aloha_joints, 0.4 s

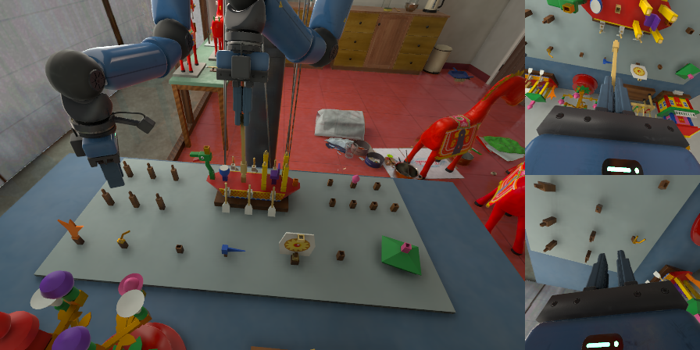R joints 7 12 89 -5 -98 51, 518 -289 180, 5 -9 -99, 86 51 -1, 20. L joints -39 7 117 -14 -108 34, 441 -11 306, 35 1 -94, -1 100 0, 6. Torso joints 841. Base. Camera 869 53 560, -72 -3 -69, -7 100 4
[-0.676, 0.119, 2.044, -0.236, -1.879, 0.585, 0.07, 0.124, 0.211, 1.551, -0.084, -1.703, 0.893, 0.21, 0.841, 0.000, 0.000, 0.000]

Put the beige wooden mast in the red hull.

[-0.785, 0.027, 2.115, -0.260, -1.880, 0.674, 0.00, 0.266, 0.469, 1.101, -0.059, -1.558, 1.222, 0.21, 0.841, 0.000, 0.000, 0.000]
